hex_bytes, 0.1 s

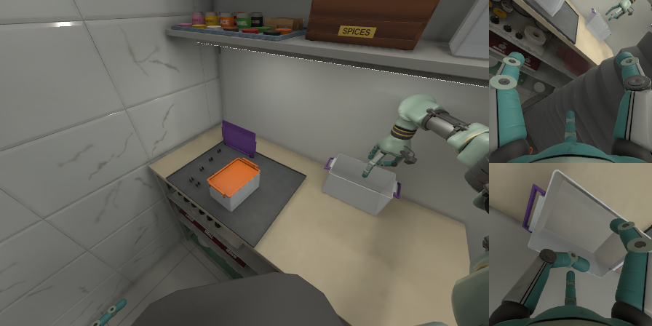R 515 472 495, 3 100 -2, -81 3 59, 95, tips 0 21 115, 63 36 147, -63 36 147. L -242 528 37, 69 33 64, 44 -90 -2, 142, tips 0 82 147, 71 -41 147, -71 -41 147. Base. Camera 640, 0 67 74, 100 0 0

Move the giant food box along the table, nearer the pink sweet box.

7FE8068688157F481E54B800800800800800800800800800800800800800800800000800800800800800800800800800800800800
